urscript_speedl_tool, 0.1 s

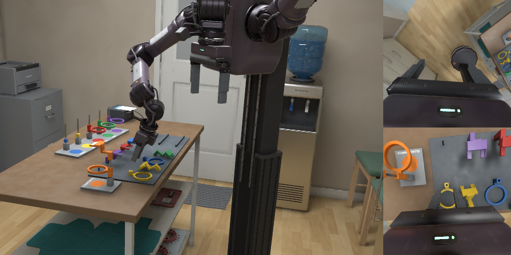R -186 571 1514, -34 94 8, 22 -1 98, 30. L 51 203 1007, 0 100 0, -53 0 85, 110. Base. Camera 661, 1 28 96, 100 -5 0

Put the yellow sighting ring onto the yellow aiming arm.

speedl(in_tool([-0.019, 0.007, 0.084, 0.00, 0.00, 0.00]), a=5) # right
rq_move(185) # right
speedl(in_tool([0.000, 0.000, 0.000, 0.00, 0.00, 0.00]), a=5) # left
rq_move(0) # left
set_base([0.000, 0.000, 0.00])
